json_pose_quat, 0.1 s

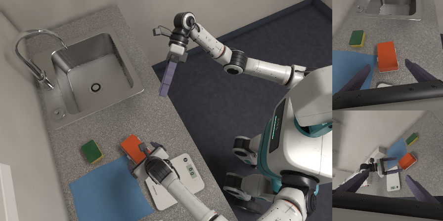R 584 43 294, 5 86 -50, 28 -50 -82, 127. L 623 250 81, 51 -27 -82, -46 -89 0, 120. Camera 392 410 1003, 20 -38 -90, -94 -33 -7
{"right": {"position": [0.584, 0.043, 0.294], "rotation": [0.489, -0.860, -0.112, -0.093], "gripper": 0.127}, "left": {"position": [0.623, 0.250, 0.081], "rotation": [0.072, 0.927, -0.224, 0.292], "gripper": 0.120}}

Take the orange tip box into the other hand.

{"left": {"position": [0.637, 0.244, 0.058], "rotation": [0.072, 0.927, -0.224, 0.293], "gripper": 0.110}}
